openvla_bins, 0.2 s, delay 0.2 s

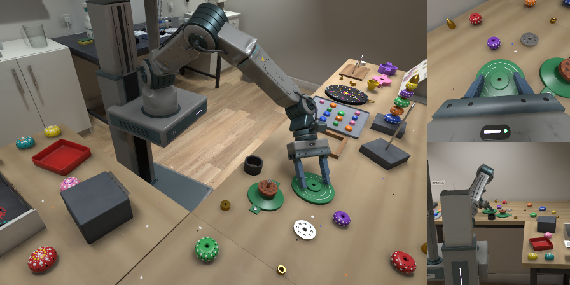R 290 114 708, 13 98 -16, -97 10 -22, 66. Camera 525, 6 -80 -60

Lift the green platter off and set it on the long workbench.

128 115 118 128 128 128 154
